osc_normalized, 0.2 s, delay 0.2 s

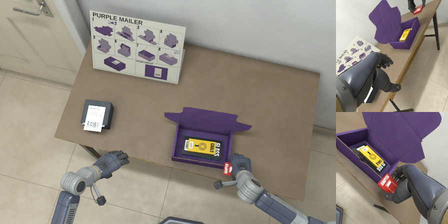R 458 -127 906, -4 -2 -100, 98 18 -4, 46, tips 15 15 124, 21 79 125, 3 75 125, -13 72 122, -28 73 109. L 380 327 936, 11 -9 -99, -76 63 -14, 69, tips 15 -5 125, 21 -88 125, 4 -88 125, -12 -89 122, -28 -91 109. Base. Camera 206 85 2279, 31 6 -95, 17 -99 -1

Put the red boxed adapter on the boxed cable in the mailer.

[0.115, 0.164, 0.005, 0.010, -0.009, 0.021, 0.33, 0.000, 0.000, 0.000, 0.000, 0.000, 0.000, 0.000, 0.000, 0.000, 0.000, 0.000, 0.000, 0.000, 0.000, 0.000, -0.004, -0.003, 0.003, 0.000, 0.000, 0.000, -0.44, 0.000, 0.000, 0.000, 0.000, 0.000, 0.000, 0.000, 0.000, 0.000, 0.000, 0.000, 0.000, 0.000, 0.000, 0.000, 0.000, 0.000, 0.000]
